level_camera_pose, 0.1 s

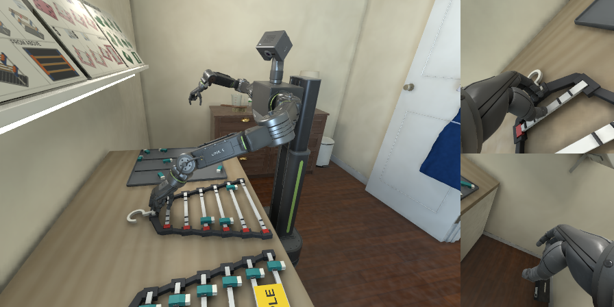R -226 300 1428, 0 100 0, -100 0 7, 36, tips 13 6 105, 12 72 106, 5 36 62, -8 34 56, -18 33 50. L -217 489 584, 0 100 0, 97 0 23, 19, tips 12 -23 104, 20 -55 106, 5 -55 105, -8 -34 55, -18 -33 50. Base. Camera 523, 2 42 91, 100 -4 0
R443575607500600500400500507036t500500500i500500500m500500500r500500500l500500500 L446622396500600500597500523019t500500500i500500500m500500500r500500500l500500500 B500500500

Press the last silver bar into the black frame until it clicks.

R444575607500600500400500507036l499500499 L445624396500600500597500523019l500500499
